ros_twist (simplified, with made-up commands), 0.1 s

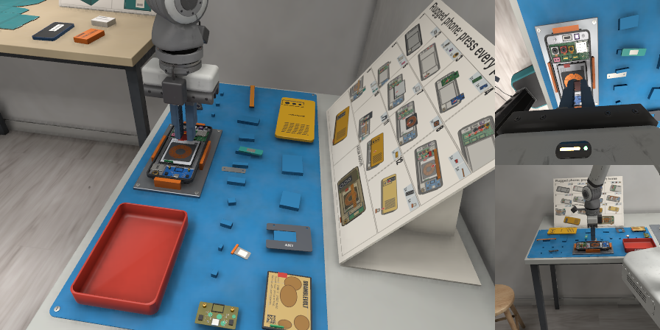R 500 200 62, -1 -1 -100, 94 -34 0, 10. Camera 502 -311 407, 17 75 -64, 98 -18 5

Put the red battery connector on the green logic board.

twist: {linear: {x: -0.017, y: 0.123, z: -0.038}, angular: {x: 0.00, y: 0.00, z: 0.00}}
gripper: {position: 0.008}
